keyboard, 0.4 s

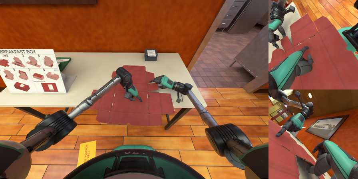R 143 505 446, -70 59 40, -60 -79 12, 29, tips 15 16 124, 15 77 125, 6 44 75, -10 40 67, -21 40 59. L -47 514 315, -46 89 -3, -87 -46 -15, 0, tips 26 -84 88, 27 -144 96, 5 -40 63, -10 -38 58, -21 -38 54. Base. Head 0 48. Camera 1349, 0 79 62, 100 0 0

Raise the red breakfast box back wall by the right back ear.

R> r1 s1 x1 L> a1 f9 index -3 2 3
